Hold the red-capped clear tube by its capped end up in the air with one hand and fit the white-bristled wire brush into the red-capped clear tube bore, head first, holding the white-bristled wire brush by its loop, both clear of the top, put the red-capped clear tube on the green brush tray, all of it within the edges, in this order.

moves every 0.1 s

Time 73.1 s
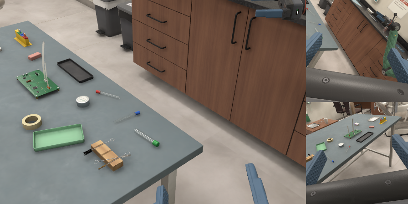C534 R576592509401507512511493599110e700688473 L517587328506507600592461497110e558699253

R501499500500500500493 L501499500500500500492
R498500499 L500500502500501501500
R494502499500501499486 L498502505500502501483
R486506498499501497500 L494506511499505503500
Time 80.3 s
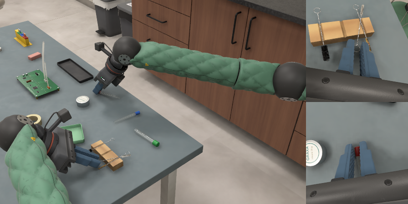C534 R451665499448582524541500591011e605634466 L464663411576561522528500404011e496631295

R501498500500500500497
hold
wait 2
R502498500
hold
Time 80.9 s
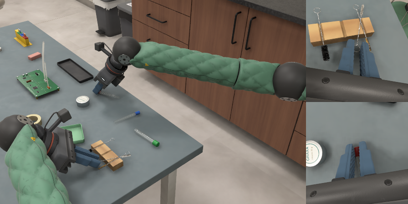C534 R451665499448582524541500591010e605633466 L464663411576561522528500404011e496631295

R502495500 L501495500
R502490500 L501490500
R502483500 L502484500
R502478499499500501500 L502479501500499501500
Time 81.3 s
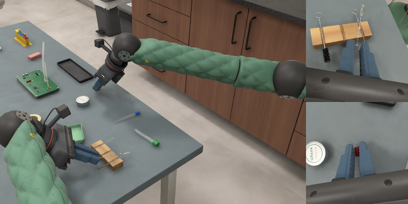C534 R451661499447582523541500591010e605632467 L464659411576561522528500404011e496630295

R502475499498501501500 L504475503500496501500
R503475498497502502500 L506474505501492502500
R504477496496503503500 L509477507501488503500
R504481495494504504500 L511482510501484504500
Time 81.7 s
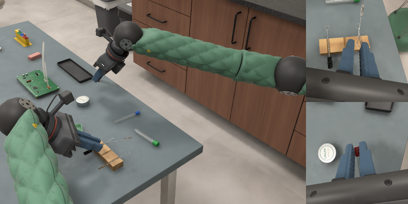C534 R451652498445581521544506590010e606630469 L466649414570564532540502408011e495628290

R504486494492505506500 L513486513501480505500
R505490493492506507500 L515490515502476506500
R506493493491506507500 L516492516502475506500
R505491493491506507500 L516493515502474506500
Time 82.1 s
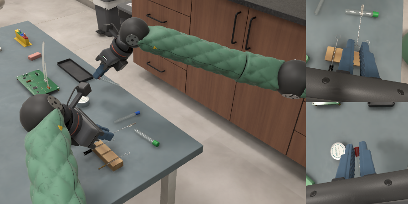C534 R453648495440578516550521584010e609634470 L472646420550568554568508427011e496629278

R506493494491506507500e500513493 L515492515502474507500
R506492493491506507500 L515493515502473507500
R505492493490506507500 L515492515502474507500
R505492493490506507500 L515492514502475507500
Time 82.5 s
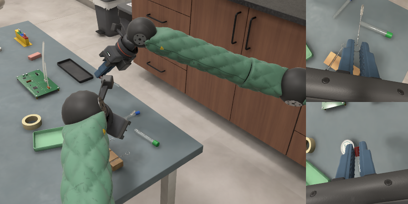C534 R455645492433574511554538575010e612640470 L478643426519570569589517458011e497627268

R506492494491506507500 L514492512502475507500
R506493493491506507500 L515492512502474506500
R505491493491507507500 L515492512502474506500
R505492493491507507500 L515491512502474507500
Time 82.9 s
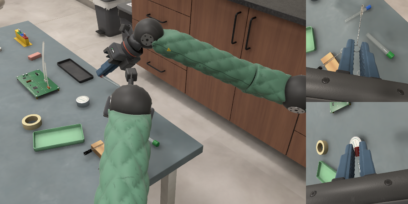C534 R457643490428569509556550566010e615646469 L483641430490569572596525489011e496626267

R505491493491506507500 L515491512502474507500
R506492493491506507500 L515491511502474507500
R505492493491506507500 L514492510501474506500
R505491493491506507500 L513492509501475506500e501512541
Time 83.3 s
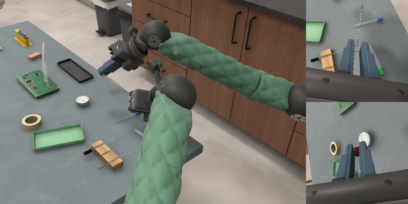C534 R458640486421561507556566551010e618653467 L489637436454564562589535529011e496630279

R505492494491506507500 L510493510501478506500
R505492494491506507500 L507494511501482505500
R505494495492505506500 L502494513501486504500
R504493496494504505500 L498496514500490503500
